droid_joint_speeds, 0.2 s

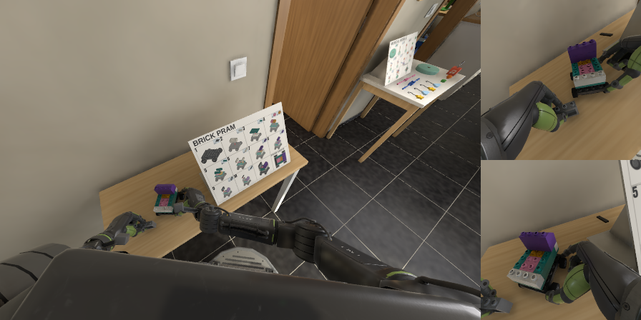R joints 29 -5 -87 79 -14 -43 116, 313 282 790, -9 73 -68, 99 12 0, 54, tips 16 0 124, 17 94 126, 6 44 67, -10 42 60, -21 41 54. L joints -54 15 33 126 46 -41 9, 208 385 794, 16 -25 -95, -90 -43 -4, 0, tips 15 -40 123, 17 -52 124, 7 -45 62, -10 -43 56, -22 -42 51. Torso joints 464. Base. Camera 91 10 1424, 59 6 -80, 11 -99 0

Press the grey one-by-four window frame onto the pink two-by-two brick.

[0.00, 0.00, 0.00, 0.00, 0.00, 0.00, 0.00, 0.60, 0.000, 0.000, 0.000, 0.000, 0.000, 0.000, 0.000, 0.000, 0.000, 0.000, 0.000, 0.000, 0.000, 0.000, 0.000, 0.01, -0.01, -0.04, -0.06, 0.00, 0.06, -0.05, 1.00, 0.000, 0.000, 0.000, 0.000, 0.000, 0.000, 0.000, 0.000, 0.000, 0.000, 0.000, 0.000, 0.000, 0.000, 0.000, 0.000, 0.000, 0.000, 0.00]
